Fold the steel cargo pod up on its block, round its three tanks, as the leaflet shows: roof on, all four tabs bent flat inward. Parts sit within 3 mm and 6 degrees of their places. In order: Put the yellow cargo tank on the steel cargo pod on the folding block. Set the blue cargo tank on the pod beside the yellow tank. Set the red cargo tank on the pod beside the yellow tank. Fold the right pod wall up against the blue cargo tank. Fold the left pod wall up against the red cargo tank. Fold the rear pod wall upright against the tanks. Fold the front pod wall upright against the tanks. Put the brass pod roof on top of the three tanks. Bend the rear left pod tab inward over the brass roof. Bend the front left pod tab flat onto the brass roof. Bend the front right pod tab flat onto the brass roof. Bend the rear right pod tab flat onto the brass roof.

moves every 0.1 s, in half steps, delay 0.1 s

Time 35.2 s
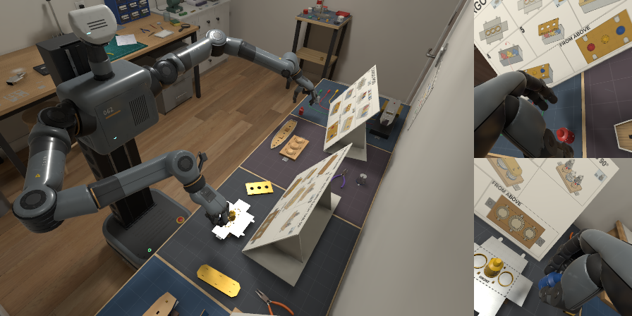C544 R491685373500600500584500445016t517528623i525561625m506561624r486542557e387642346 L592691559499600499400499506066t517494624i527412625m506412625r487460566e481624555

L507496512
hold
hold
R514514517 L495524494t500499500i500501500m500502500
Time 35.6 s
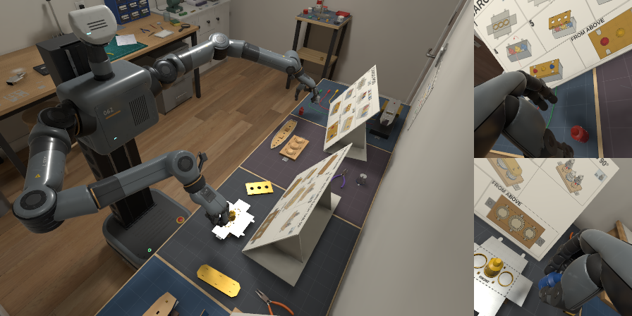C544 R491685372500600500584500445016t517528623i525561625m506561624r486542557e387642346 L593691562500600500400500505066t517494624i527412625m506412625r487460566e482625554

R530528534t500511497m500495498 L493548488t500493500i499507500m500507500
R537540544 L497558489t500489500i499512500m500512500
R537544544 L500558494t500489500i499512500m500512500
R525550530 L499552498t500490500i499512500m500513500
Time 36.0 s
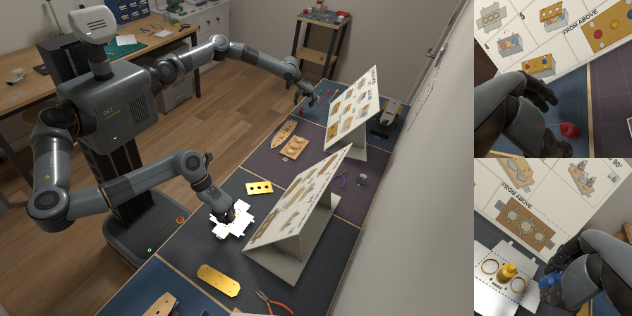C544 R496691378500600500583500445016t517528623i525561625m506561624r486542557e394646349 L592699560500600500400500505054t517489624i527418625m506418625r487460566e482627554

R511550514500500500500 L498542499t500491500i499512500m500513500
R501538502 L498524499t500491500i499512500m500513500
R500526500 L498506499t500490500i499506500m500506500
R498520499 Lt500489500i499506500m500506500
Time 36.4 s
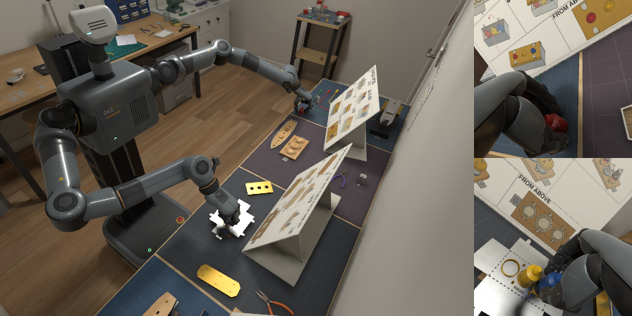C544 R500701383499600500583500445016t517528623i525561625m506561624r486542557e398651352 L592708560500600500400500505027t517477624i525433625m506434625r487460566e484631553

R498516499 Lt500498499i500503499m500503499
R500508500 Lt500496498i500506499m500506498r500500498
Lt501491497i499507498m500508497r500500497
R500502500 Lt501489497i500505499m500506498
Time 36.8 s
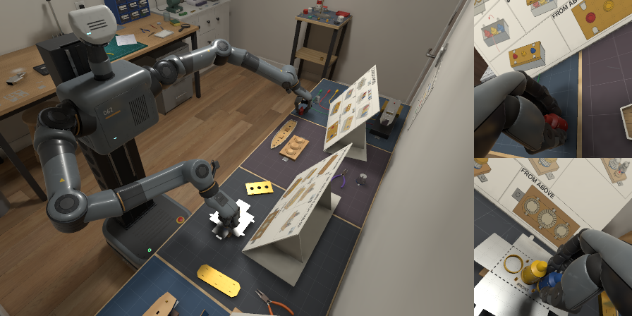C544 R499704383500600500583500445016t517528623i525560625m506561624r486542557e398653352 L592708560500600500400500505018t517473624i525438625m506439625r487460566e484631553

Lt501488497i500506499m500506498r500500497
Lm500506498r500500497
hold
Lm500507497r500500497
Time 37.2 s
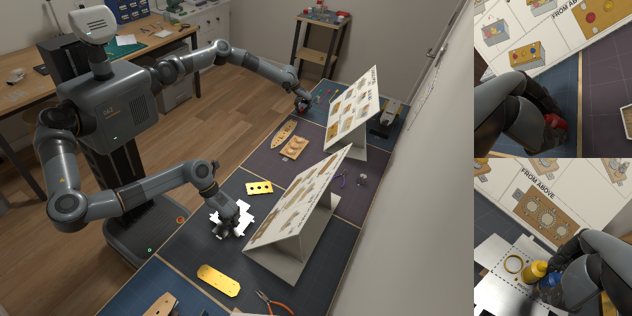C544 R499704383500600500583500445016t516528623i525560625m506561624r486542557e398653352 L592708560500600500400500505016t517472623i525439625m506440625r487459562e484631553

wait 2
Li500506498r500499498
L501500498
hold
L501500498r500499498
hold
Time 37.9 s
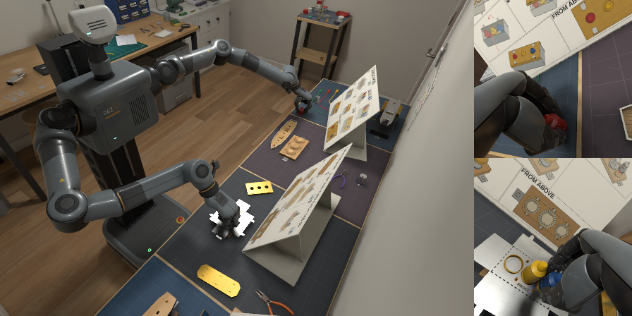C544 R499704383500600500583500445016t516528623i525560625m506561624r486542557e398653352 L592708559500600500400500505016t517472623i525440625m506440625r487458557e484631553

hold
Rt501508499i500496499m500496499 L500472500
Rt500503500i500499500m500499500 L501444498
Rt500499500i500501500m500501500 L496424491
R500498500i500502500m500501500 L488424476500502500500
